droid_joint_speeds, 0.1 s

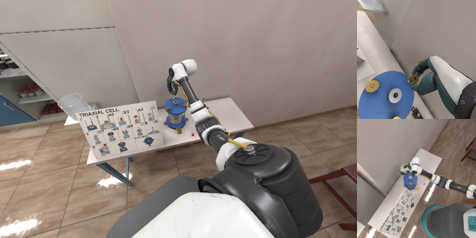R joints 38 25 85 29 -87 -7, 590 -386 230, -1 1 -100, 100 10 -1, 20, tips 15 28 124, 24 64 125, 6 63 126, -10 42 56, -22 42 51. Torso joints 416. Base. Head -35 50. Camera 59 -49 714, 52 -37 -77, -58 -81 0

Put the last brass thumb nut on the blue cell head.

[-0.01, -0.01, -0.04, 0.00, 0.05, -0.02, 0.94, 0.000, 0.000, 0.000, 0.000, 0.000, 0.000, 0.000, 0.000, 0.000, 0.000, 0.000, 0.000, 0.000, 0.000, 0.000, 0.000, 0.000, 0.000, 0.00, 0.00, 0.00]
